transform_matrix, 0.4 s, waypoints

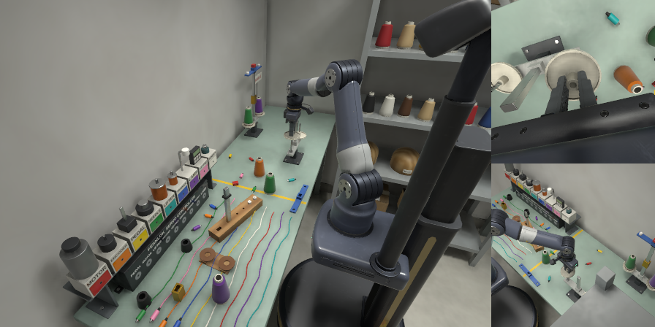R 391 -372 204, 0 0 -100, -1 100 0, 17. Base. Camera 125 785 830, 34 -75 -57, -92 -40 -2
matrix: -1.000 -0.006 0.000 0.391 -0.006 1.000 0.000 -0.372 0.000 0.000 -1.000 0.204; gripper: 0.017
base: 0.000 0.000 0.000

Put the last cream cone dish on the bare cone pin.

matrix: -1.000 -0.006 -0.001 0.389 -0.006 1.000 -0.002 -0.373 0.001 -0.002 -1.000 0.194; gripper: 0.000
